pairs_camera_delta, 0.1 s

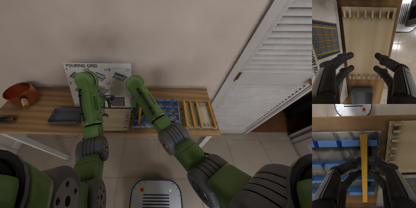R -102 52 790, -1 60 80, -100 -2 0, 7, tips 18 -11 145, 18 13 146, -18 12 146, -18 -11 146. L -315 42 759, 0 59 81, -1 81 -59, 50, tips 19 33 147, 18 -33 147, -18 -33 147, -18 33 147. Base. Camera 722, 0 -60 -80

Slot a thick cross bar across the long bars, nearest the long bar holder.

R: position x=+0 y=+5 z=+6 rotation rx=+0.2 ry=+0.0 rz=+0.0 grip=-7 thumb thumb_x=+0 thumb_y=+25 thumb_z=-15 index index_x=+0 index_y=-38 index_z=-25 middle middle_x=+0 middle_y=-38 middle_z=-24 ring ring_x=+0 ring_y=+36 ring_z=-24 | L: position x=+0 y=+0 z=+0 rotation rx=+0.0 ry=-0.1 rz=+0.1 thumb thumb_x=+0 thumb_y=+0 thumb_z=+0 index index_x=+0 index_y=+0 index_z=+0 middle middle_x=+0 middle_y=+0 middle_z=+0 ring ring_x=+0 ring_y=+0 ring_z=+0 | base forward=+0 left=+0 turn_left=+0.0
